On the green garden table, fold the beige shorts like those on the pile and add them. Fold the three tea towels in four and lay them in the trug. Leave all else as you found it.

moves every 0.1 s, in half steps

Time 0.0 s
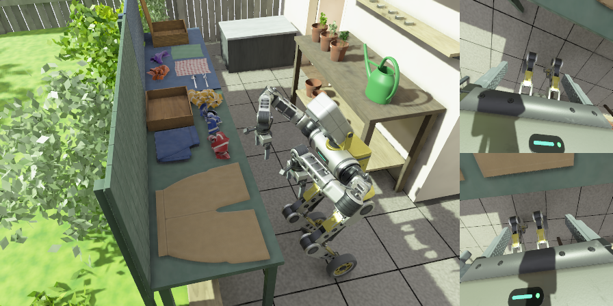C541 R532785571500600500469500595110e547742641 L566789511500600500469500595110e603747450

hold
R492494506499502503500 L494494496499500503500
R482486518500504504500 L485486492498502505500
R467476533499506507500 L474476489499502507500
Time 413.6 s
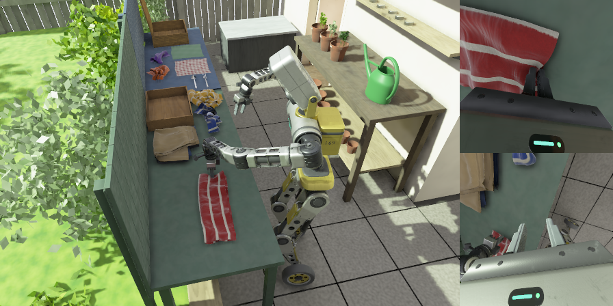C541 R504773643474597501576520562040e574730688 L465827570500599490498510599006e505750521

hold
hold
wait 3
L503502496502500499500
L503496496504500498500
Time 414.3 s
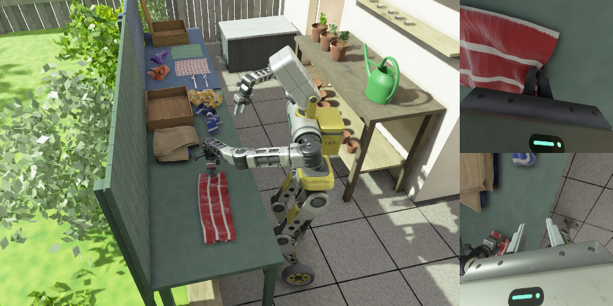C541 R504773643474597501576520562040e574730688 L465827570500600490498510600006e505750520

L501486497506498499500
L500478500506498499495
L500472500506500499500
L500472500506500499500
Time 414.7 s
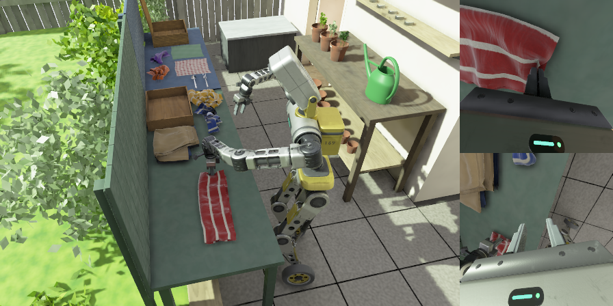C541 R504773643474597501576520562040e574730688 L465822570501600495497505600002e504748515

L500474500507498501500
L500474500507498501500
L499478498506500499500
L500486500
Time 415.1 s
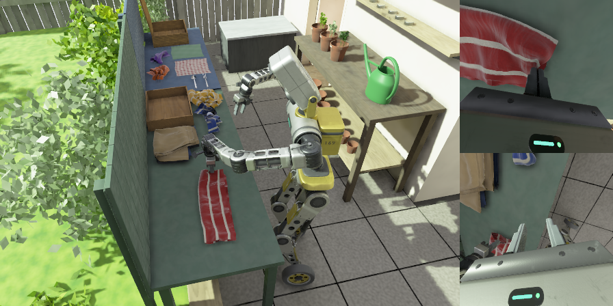C541 R504773643474597501576520562040e574730688 L465817569501600499497501600002e502745511

L500494500502500499500
hold
hold
hold
L499504503
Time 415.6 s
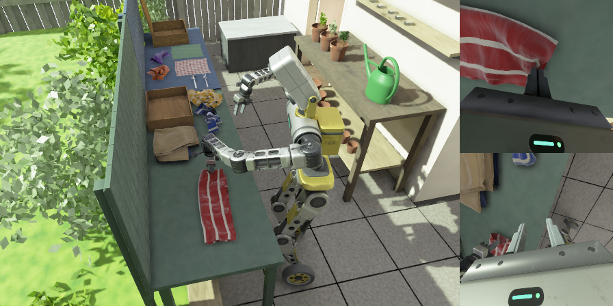C541 R504773643474597501576520562040e574730688 L465817569501600500497500600002e502745510

L499508507498500501500
L499512512495500503500
L500514513494500501500
L500516513494500501500
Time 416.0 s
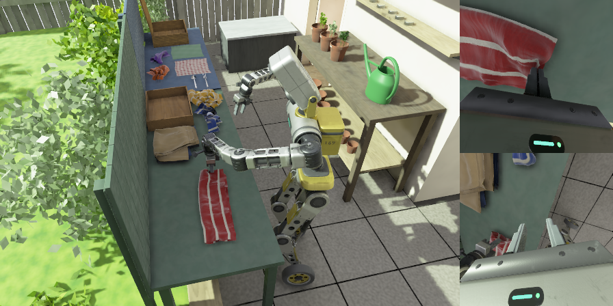C541 R504773643474597501576520562040e574730688 L465819572500600496497504600002e503746515

L500516513494502501500
L498516514494502501500
L498516514494500501500
L500518513496500500500
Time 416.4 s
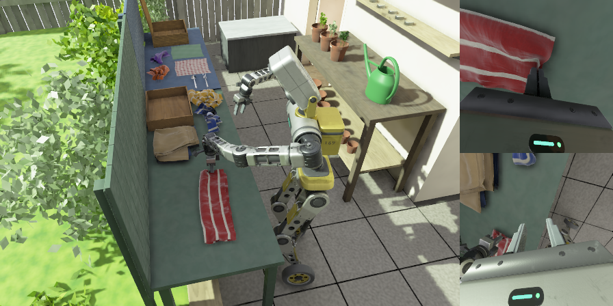C541 R504773643474597501576520562040e574730688 L465823575500600492497508600002e505748522

L500516513
L499512512
L500510509500500500510
L500506509
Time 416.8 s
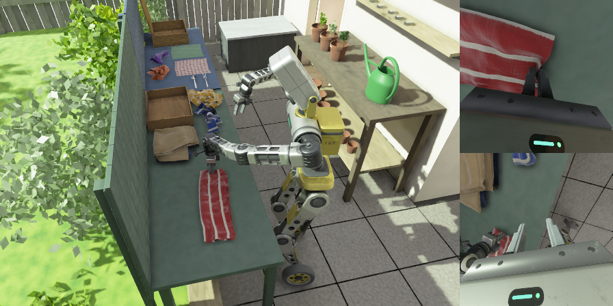C541 R504773643474597501576520562040e574730688 L465826577500600491498509600012e508750527

L498500510500500500515
L497494508
L497490508501500502508
L497480508507500501500
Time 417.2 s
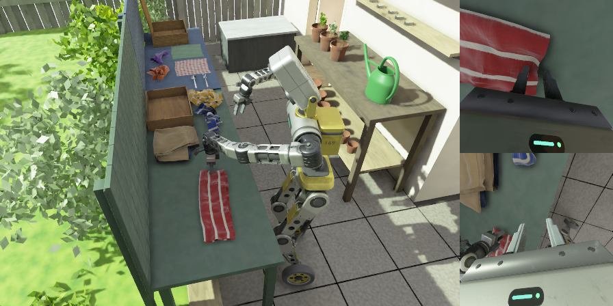C541 R504773643474597501576520562040e574730688 L465824579500600492498508600030e508750530

L499472503511500499522
L501472484
L501478468503500501500e477480447
L501490459
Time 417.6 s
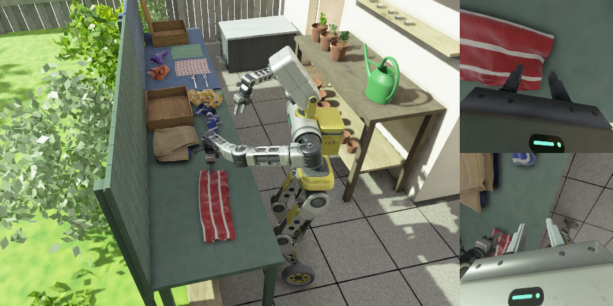C541 R504773643474597501576520562040e574730688 L465819575499600497498503600052e504746520

L502502456
L502510465
L502514477
L501510488
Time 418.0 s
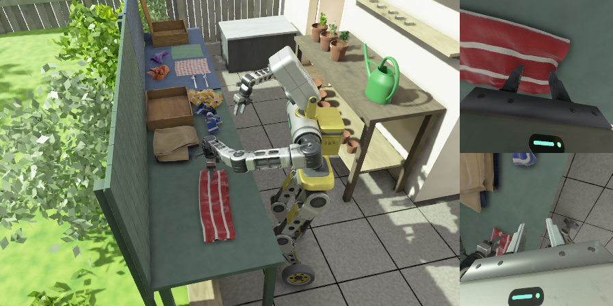C541 R504773643474597501576520562040e574730688 L465821568499600497497503600052e503746512

hold
hold
L501502497
L504506494
L503512489499500498500
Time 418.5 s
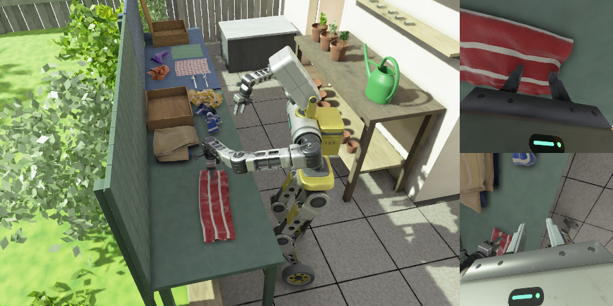C541 R504773643474597501576520562040e574730688 L465822567500600497498503600052e503747511

L503514489
L503518492
L501520497500502500500
L499516498
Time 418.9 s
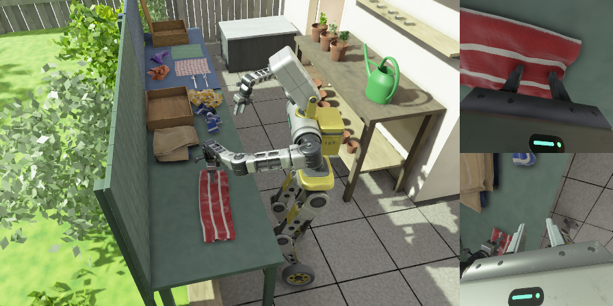C541 R504773643474597501576520562040e574730688 L466826566500600496498504600052e503749510

L500512500
hold
hold
hold
L500502500
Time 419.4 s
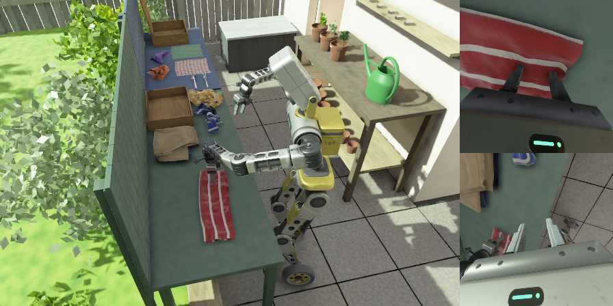C541 R504773643474597501576520562040e574730688 L466827566500600496499504600052e503750511

L500506500
L500508500
L499510498
hold
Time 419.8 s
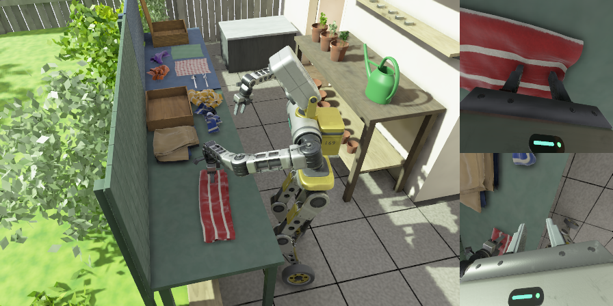C541 R504773643474597501576520562040e574730688 L466827566500600497499503600052e503750511

L501510497
hold
hold
L501510497497498499495
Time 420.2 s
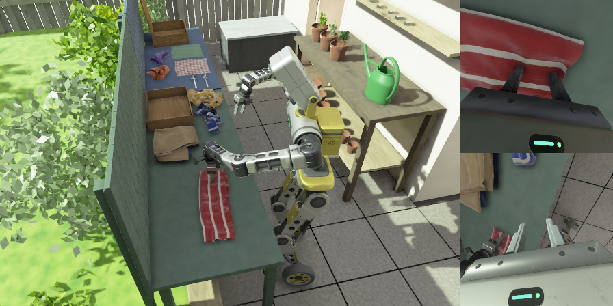C541 R504773643474597501576520562040e574730688 L466827566500600497499503600051e503750510

L500510496
L500508491497500499494
L501510488
L501510488498500501494
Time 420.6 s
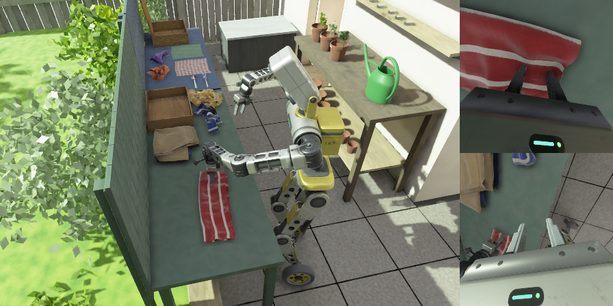C541 R504773643474597501576520562040e574730688 L466827565500600498499502600035e503750510

L501508488
L501510488497500499495
L501510488
L502510486497498499494
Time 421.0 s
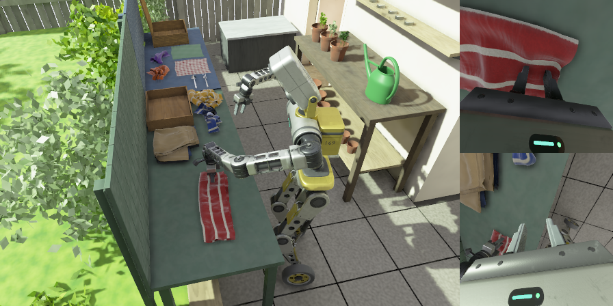C541 R504773643474597501576520562040e574730688 L466827564500600498499502600025e503750508

L502510486
L501512488496500500494
L501510488
L503510487497500499494
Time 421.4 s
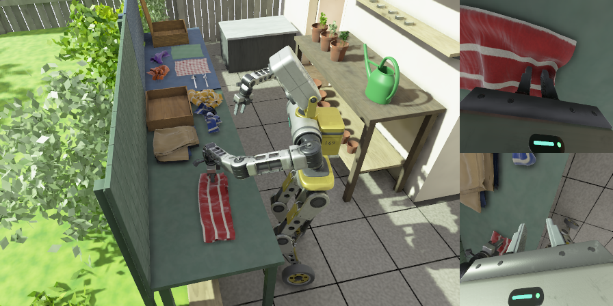C541 R504773643474597501576520562040e574730688 L466827563500600498498502600014e503750507

L502510486
L500510487497500499493
L501510488497500499493
L502510490497500499495
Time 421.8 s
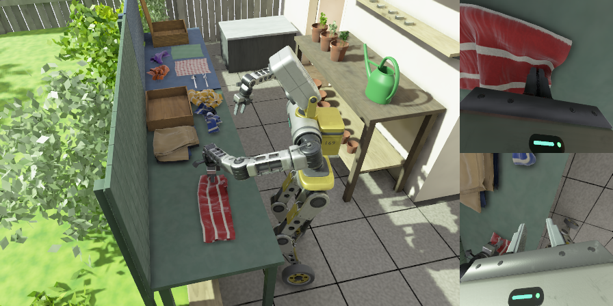C541 R504773643474597501576520562040e574730688 L466827561500600498499502600004e503750505

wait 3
L502512495
hold
hold
L501510497
L502510504
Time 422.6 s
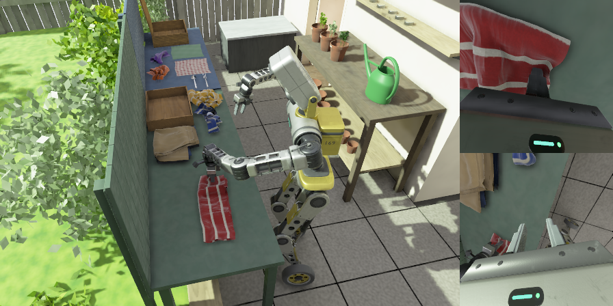C541 R504773643474597501576520562040e574730688 L466827561500600497499503600000e503750505

L501510511
L501508520
L500508527
L502508530
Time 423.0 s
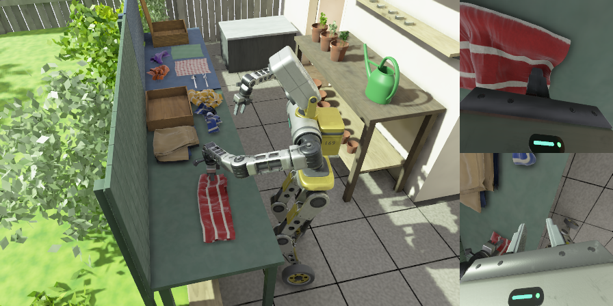C541 R504773643474597501576520562040e574730688 L465827564500600497498503600000e503751509

L502510530
L503508528
L503508523
L501508515
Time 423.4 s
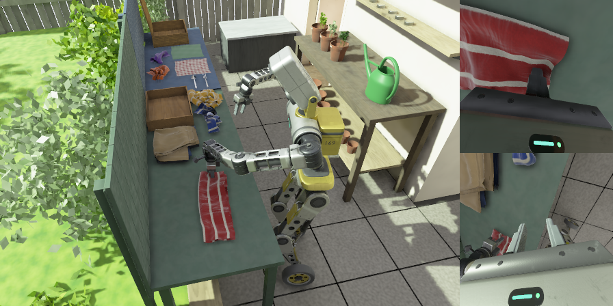C541 R504773643474597501576520562040e574730688 L465827569500600496499504600000e504751515

L503508510
hold
hold
hold
L504502503
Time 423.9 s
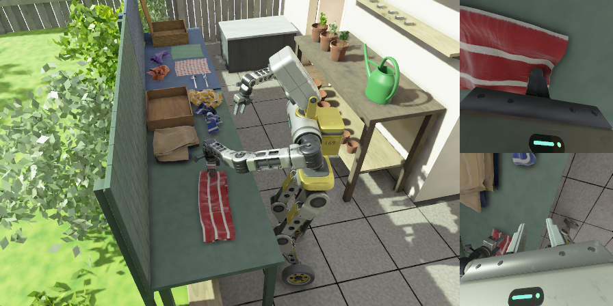C541 R504773643474597501576520562040e574730688 L465827571500600497499503600000e505751516

L504496503502498499500
L502486504504498498500
L499476503504500500500
L499478503504500500500
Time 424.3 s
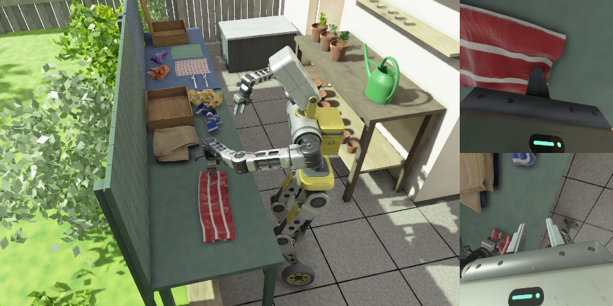C541 R504773643474597501576520562040e574730688 L466825571500600499498501600000e504750514

L501484502504500498540
L501490493502500499540
L501494484500500500540
L502500479500500500515
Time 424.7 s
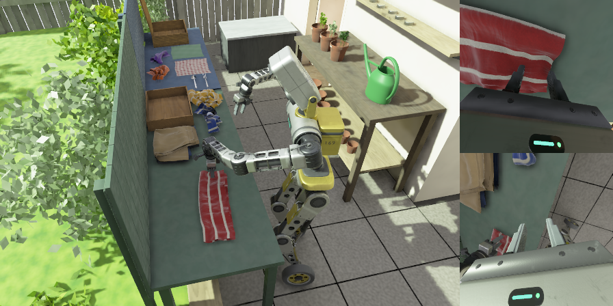C541 R504773643474597501576520562040e574730688 L466822570501600500498500600046e503749511

L503502480
L502504486
L501506493
hold
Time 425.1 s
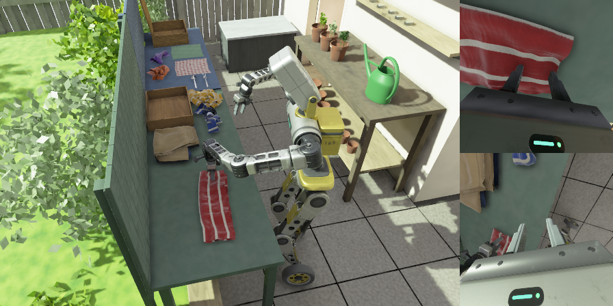C541 R504773643474597501576520562040e574730688 L466823567501600500498500600052e503749507

hold
hold
L500502496
L500504491
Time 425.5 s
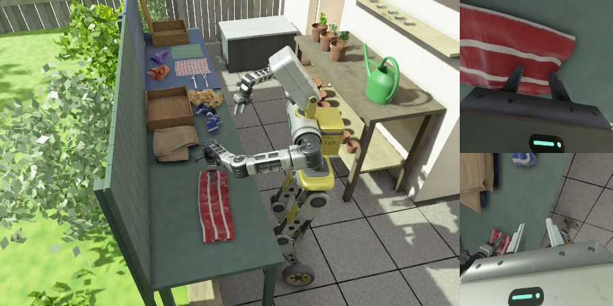C541 R504773643474597501576520562040e574730688 L466823566501600500498500600052e503749507

L499510489498500501500
L500516491
L500516496
L501512497
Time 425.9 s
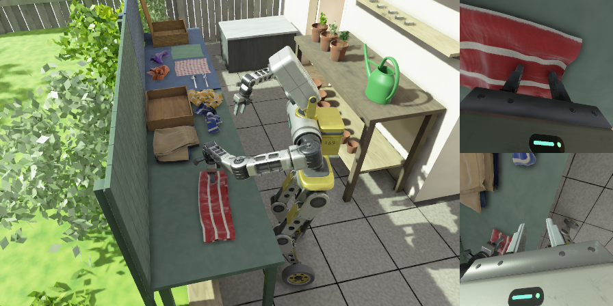C541 R504773643474597501576520562040e574730688 L466826564500600499498501600052e503751506

hold
L499502498
hold
L500500500
hold
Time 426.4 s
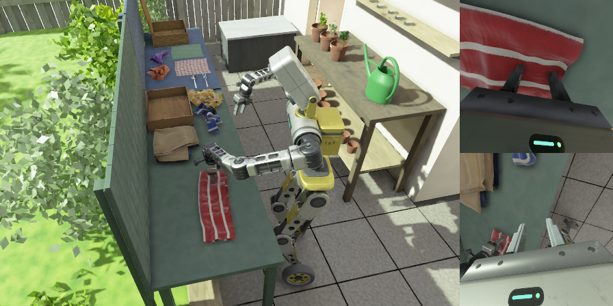C541 R504773643474597501576520562040e574730688 L466827564500600499498501600052e503751506

L500504500
L500506500
L500508500
L500508500
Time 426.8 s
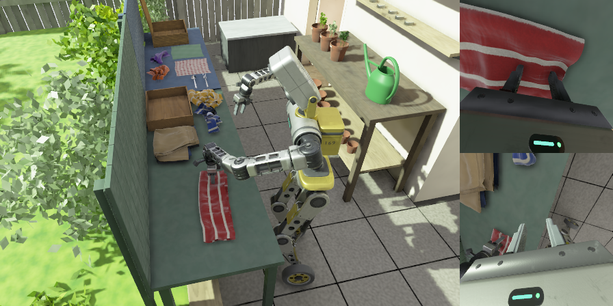C541 R504773643474597501576520562040e574730688 L466827564500600500498500600052e504752507

L500510500
L500510500500500500500
hold
L500508500498500501495
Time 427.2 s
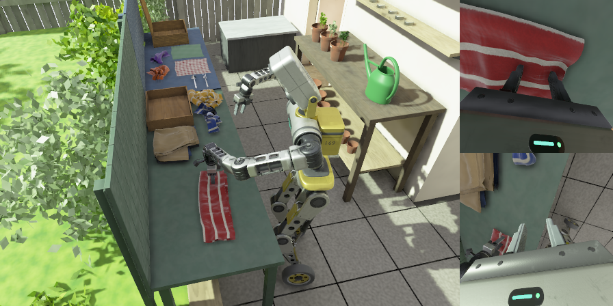C541 R504773643474597501576520562040e574730688 L466828564500600500498500600051e504752506

hold
hold
hold
L501508497499500498495
hold
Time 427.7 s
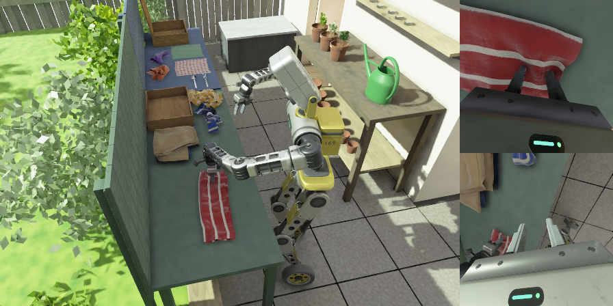C541 R504773643474597501576520562040e574730688 L466828565500600500498500600042e504752506

L501508497498500501497
hold
L501508497497498499497
L501510497
